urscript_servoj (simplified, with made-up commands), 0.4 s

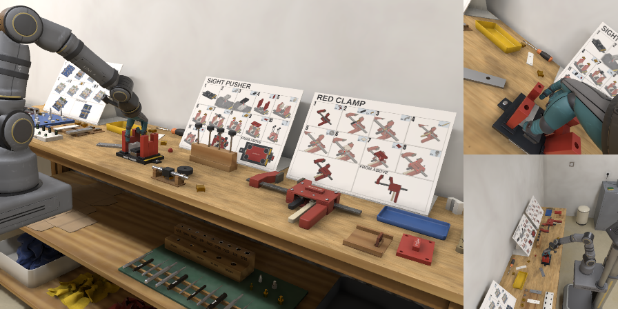R joints -14 5 -30 124 52 27 -53, 473 -28 66, -1 22 -98, 100 1 -1, 35, tips 13 6 104, 12 72 105, 5 36 62. Torso joints 493. Base. Camera -452 -1025 422, 81 52 -28, 56 -83 7
servoj([-0.2495, 0.0882, -0.5225, 2.1588, 0.9147, 0.4762, -0.9305])
rq_move(143)
set_thumb([0.013, 0.006, 0.104])
set_index([0.012, 0.072, 0.105])
set_middle([0.005, 0.036, 0.062])
set_torso([0.493])
set_base([0.000, 0.000, 0.0000])

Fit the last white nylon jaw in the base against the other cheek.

servoj([-0.2546, -0.0891, -0.5251, 2.0857, 0.3601, 0.5504, -0.4268])
rq_move(141)
